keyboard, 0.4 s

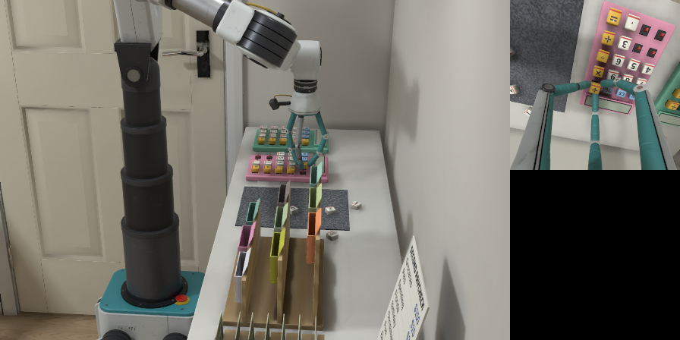R 125 804 1824, 0 100 0, 34 0 94, 22, tips 0 -16 199, 16 10 200, -15 9 200. Base. Camera 853, 0 41 91, 100 0 0

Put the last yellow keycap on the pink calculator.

> a1 f7 x15
